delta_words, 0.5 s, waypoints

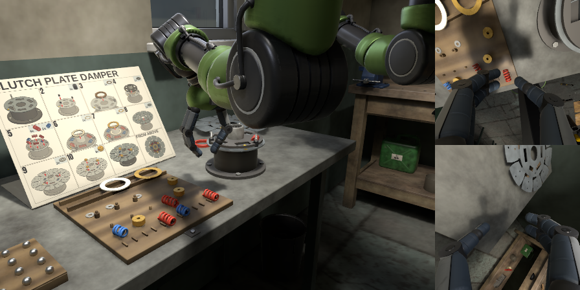R 280 199 1046, -16 79 59, -20 -61 76, 60, tips 0 -39 145, 12 38 146, -12 38 146. L -29 239 692, -6 100 -3, 92 7 38, 23, tips 0 20 145, 12 -20 147, -12 -20 147. Base. Camera 347, 0 32 95, 100 1 0

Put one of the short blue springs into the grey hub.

R right 0 open 1t500500499i500500500m500500500 L left 136 down 60 near 156 tipaway 3 ccw 36 tipright 2 close 1t500500500i500501500m500500500 B500500500
